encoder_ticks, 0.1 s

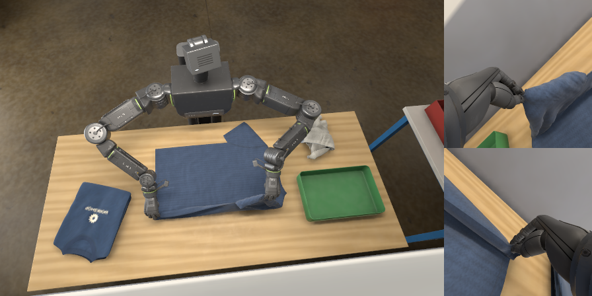R joints 84 64 -113 112 15 -46 90, 550 -277 59, 26 0 -97, 97 -1 26, 0, tips 11 33 105, 19 42 105, 5 43 106, -11 38 102, -23 40 92. L joints 75 66 -75 117 49 -59 51, 556 239 197, 20 -3 -98, -97 15 -21, 0, tips 11 -36 104, 19 -44 106, 3 -37 104, -11 -38 102, -24 -40 92. Torso joints 704. Base. Camera 836 -8 1320, -44 6 -90, 12 99 1
3006,2779,758,3327,2219,1523,3072,0,11,33,105,19,42,105,5,43,106,-11,38,102,-23,40,92,2905,2797,1192,3384,2610,1378,2629,0,11,-36,104,19,-44,106,3,-37,104,-11,-38,102,-24,-40,92,704,0,0,2048

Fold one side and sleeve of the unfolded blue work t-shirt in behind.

3019,2751,751,3285,2238,1542,3068,0,18,72,80,14,19,93,4,30,99,-11,38,102,-23,40,92,2909,2771,1193,3339,2617,1387,2607,0,19,-71,80,15,-19,93,5,-30,99,-11,-38,102,-23,-40,92,704,-11,0,2047
